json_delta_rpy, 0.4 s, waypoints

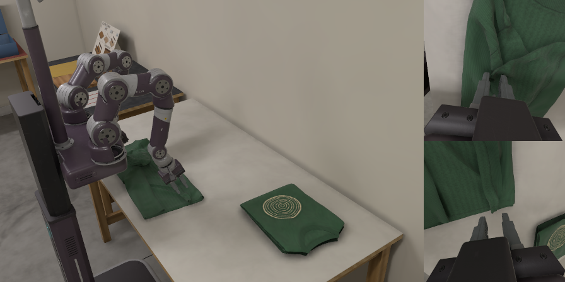R 320 -223 94, 34 -5 -94, 94 -5 35, 30. L 236 252 49, 9 3 -100, 100 3 9, 20. Base. Camera -291 -1532 1137, 44 74 -50, 84 -54 -6

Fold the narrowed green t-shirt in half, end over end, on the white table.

{"right": {"position": {"x": -0.1, "y": -0.1, "z": 0.0}}, "left": {"position": {"x": 15.9, "y": -13.0, "z": 56.8}, "rotation": {"roll": -2.0, "pitch": 5.8, "yaw": -7.1}, "grip": 0.30}, "base": {"forward": 0.1, "left": 0.0, "turn_left": 0.0}}
